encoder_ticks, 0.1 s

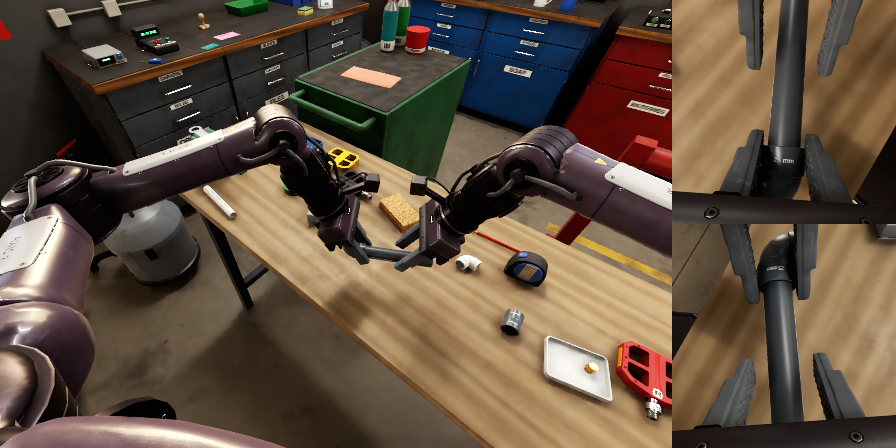R joints 90 26 -93 86 -63 19 -126, 513 29 930, -8 50 -86, 99 17 0, 46. L joints 72 50 -70 102 -72 6 -120, 500 103 924, 8 -50 -86, -99 -17 1, 32. Torso joints 692. Base. Head 20 47. Camera 132 28 1403, 64 23 -73, 34 -94 0
3075,2342,994,3022,1330,2264,619,46,2867,2618,1251,3213,1229,2114,680,32,692,0,0,2048,2275,2581

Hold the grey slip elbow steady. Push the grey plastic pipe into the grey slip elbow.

3096,2347,1007,3030,1310,2279,629,46,2867,2618,1252,3213,1230,2115,680,1,692,0,0,2048,2275,2581
